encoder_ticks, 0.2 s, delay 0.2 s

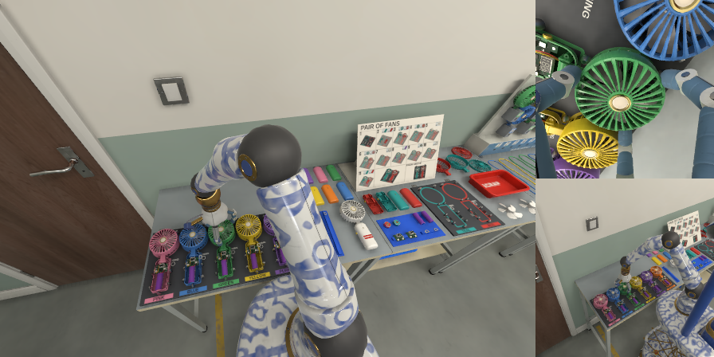R joints -21 33 13 109 -13 39 45, 457 227 48, 1 -1 -100, 100 -6 1, 89, tips 0 -56 147, 41 25 147, -45 27 147. Torso joints 504. Base. Camera 41 135 730, 67 -14 -73, -20 -98 0
1814,2418,2197,3283,1902,2496,2563,89,0,-56,147,41,25,147,-45,27,147,504,0,0,2048

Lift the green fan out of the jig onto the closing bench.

1826,2384,2209,3262,1918,2551,2545,74,0,-38,145,20,12,142,-24,14,143,504,0,0,2048
